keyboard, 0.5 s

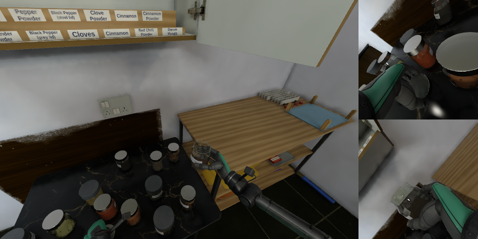R 84 474 379, -96 1 27, 27 -1 96, 71, tips 15 3 124, 21 89 125, 4 89 125, -13 90 122, -28 92 108. L -320 767 186, 0 100 0, 79 0 -61, 66, tips 15 -7 125, 21 -87 125, 4 -87 125, -13 -81 122, -27 -83 109. Base. Head 0 36. Camera 1469, 0 59 81, 100 0 0

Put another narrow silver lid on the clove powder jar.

R> a35 f25 s29 e8 x15 L> d22 r109 w11 e3 x15
